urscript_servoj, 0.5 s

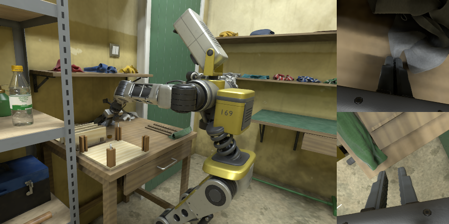R joints 117 75 -104 137 -78 87 -9, 309 -243 942, 9 9 -99, 94 -34 6, 18. L joints 90 2 -117 43 -97 48 52, 691 64 816, 55 0 -84, 0 -100 0, 2. Torso joints 333. Base. Camera -298 791 1182, 57 -79 -22, -80 -59 6
servoj([2.0466, 1.3132, -1.8113, 2.3942, -1.3684, 1.5104, -0.1547]) # right
rq_move(214) # right
servoj([1.5635, 0.0396, -2.0434, 0.7490, -1.6854, 0.8306, 0.9010]) # left
rq_move(251) # left
set_torso([0.333])
set_base([0.000, 0.000, 0.0000])

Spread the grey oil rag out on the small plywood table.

servoj([2.0505, 1.3122, -1.8079, 2.3928, -1.3626, 1.5146, -0.1546]) # right
servoj([1.6974, 0.1122, -2.1168, 0.9874, -1.7043, 0.8342, 1.0648]) # left
rq_move(255) # left
set_torso([0.331])
set_base([0.000, 0.000, -0.0002])
